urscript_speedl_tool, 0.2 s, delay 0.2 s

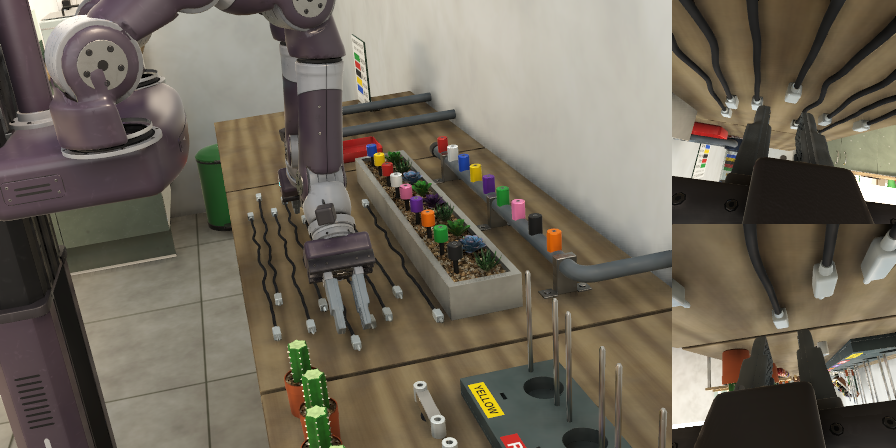R -42 550 995, 12 70 -70, 98 1 19, 25. L -127 547 1482, -13 70 70, -98 1 -18, 25. Base. Camera 589, -5 37 93, 99 12 0

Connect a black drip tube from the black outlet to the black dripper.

speedl(in_tool([0.021, -0.002, 0.021, 0.00, 0.00, 0.00]), a=5) # right
rq_move(187) # right
speedl(in_tool([0.021, 0.000, 0.020, 0.00, 0.00, 0.00]), a=5) # left
rq_move(187) # left
set_base([0.000, 0.000, 0.00])
